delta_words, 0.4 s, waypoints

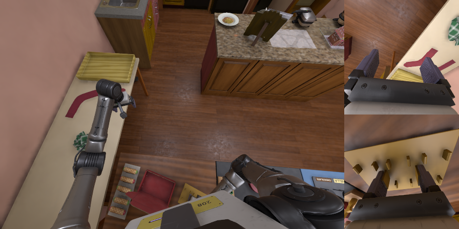R 153 916 -258, 0 100 0, -90 0 44, 68. L -268 591 279, 0 100 0, -96 0 -26, 94. Base. Camera 1805, 0 93 36, 100 0 0

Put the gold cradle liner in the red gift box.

R left 35 up 72 away 20 ccw 2 close 3 L right 0 B500500500
